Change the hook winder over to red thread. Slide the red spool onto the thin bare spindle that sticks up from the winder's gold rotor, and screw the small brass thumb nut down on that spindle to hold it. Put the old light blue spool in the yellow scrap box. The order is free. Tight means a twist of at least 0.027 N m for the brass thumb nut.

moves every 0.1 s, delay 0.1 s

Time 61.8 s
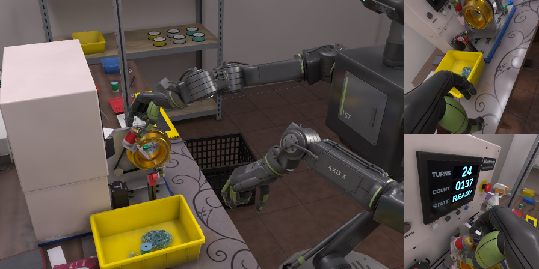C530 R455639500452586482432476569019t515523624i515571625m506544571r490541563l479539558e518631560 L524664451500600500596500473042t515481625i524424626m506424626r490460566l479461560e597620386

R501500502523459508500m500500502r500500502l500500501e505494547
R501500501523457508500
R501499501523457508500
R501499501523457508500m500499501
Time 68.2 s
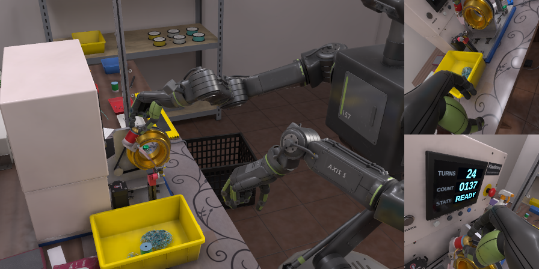C530 R455639501451585482430474567008t513531624i516563625m507545563r490543556l478542551e521642555 L524664451500600500596500473042t515481625i524424626m506424626r490460566l479461560e597619386

hold
hold
hold
Rt503509498i501491498
Rt500502500i500498500
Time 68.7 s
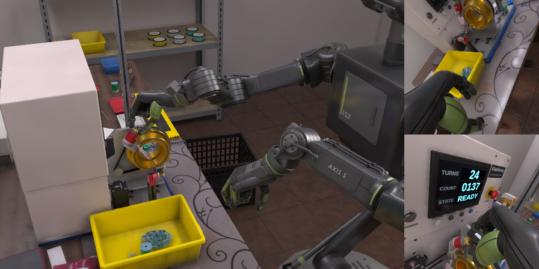C530 R455639501452586482426471560008t515531624i516563625m507545563r490543556l478542551e521642558 L524664451500600500596500473042t515481625i524424626m506424626r490460566l479461560e597619386

Rt500498500i500501500
Rt500496500i500503500
Rt500494500i500506500m500500501r500500501l500500501
Rt501492500i500510499m500499505r500498504l501498503
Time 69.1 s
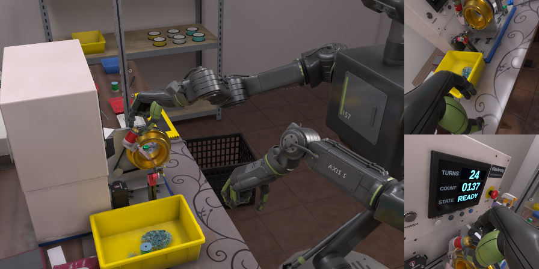C530 R455639501452586482425471560013t515528624i516566626m507545563r490543556l478542551e521642558 L524664451500600500596500473042t515481625i524424626m506424626r490460566l479461560e597619386

Rt500494500i499507499m500500506r500499503l500499503
Ri499503500m499500506r500498506l501498505
Rm499500506l500500503
Rr500500504l500500503
